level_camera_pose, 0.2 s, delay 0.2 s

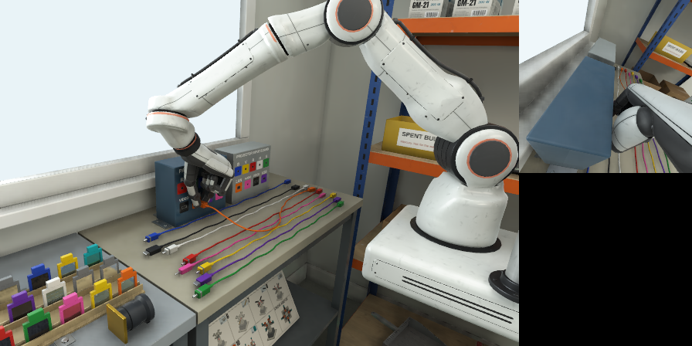R -139 361 878, -15 98 16, 76 1 65, 0, tips 17 52 176, 24 82 179, 9 64 89, -15 61 79, -31 59 72. Base. Camera 427, 2 30 95, 100 -6 0
R465590469485598516576501565000t500500500i500500500m500500500r500500500l500500500 B500500500

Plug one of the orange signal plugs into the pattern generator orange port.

R463590471482597518577502563000t507523491i503474490m500499501l501500500
